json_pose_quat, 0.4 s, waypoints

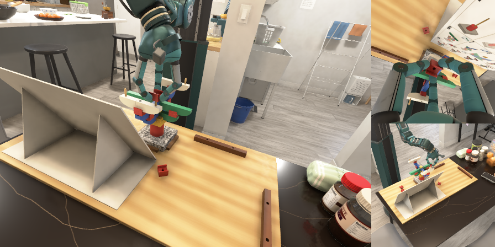R 515 -120 246, -3 -3 -100, -49 -87 4, 25, tips 0 -17 151, 19 11 152, -20 11 152. Base. Camera 955 -104 444, -83 13 -54, 8 99 12
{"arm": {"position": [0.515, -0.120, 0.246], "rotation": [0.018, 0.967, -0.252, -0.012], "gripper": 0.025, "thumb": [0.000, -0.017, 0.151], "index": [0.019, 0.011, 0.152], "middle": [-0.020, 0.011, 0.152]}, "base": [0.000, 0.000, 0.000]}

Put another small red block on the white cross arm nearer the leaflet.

{"arm": {"position": [0.515, -0.118, 0.239], "gripper": 0.010, "thumb": [0.000, -0.014, 0.149], "index": [0.004, 0.007, 0.146], "middle": [-0.005, 0.007, 0.146]}}
